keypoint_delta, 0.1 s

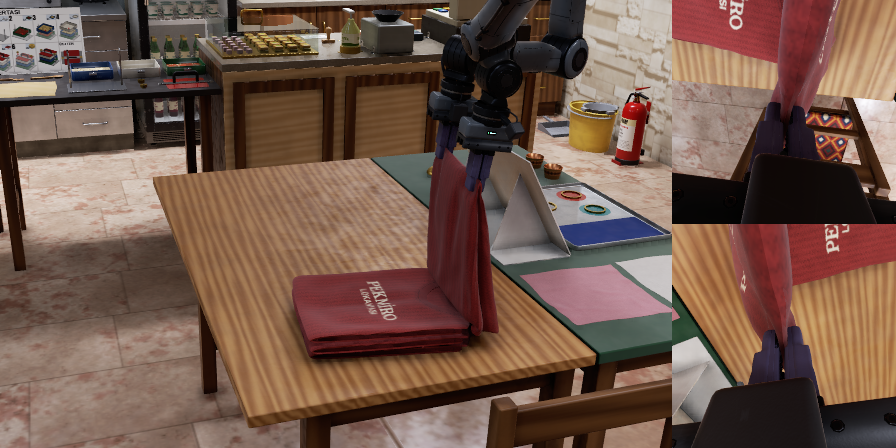R 240 544 1696, -12 99 -3, -98 -13 -18, 8. L 276 543 1500, -13 99 -3, 97 13 18, 8. Base. Camera 887, 1 39 92, 100 -2 0

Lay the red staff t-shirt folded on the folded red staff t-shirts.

R481509497499500500507502501 L482510496497499500506500501
